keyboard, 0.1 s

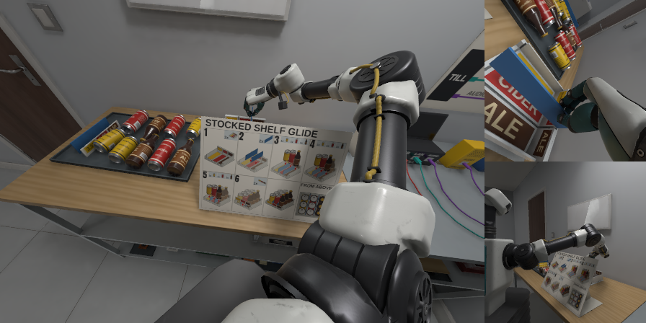R 66 385 658, -5 93 36, -100 -7 5, 0, tips 15 39 125, 24 54 125, 6 53 126, -10 43 56, -22 41 51. Base. Head -40 43. Camera 516, 4 73 68, 100 -6 0

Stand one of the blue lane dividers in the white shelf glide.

> d1 f2
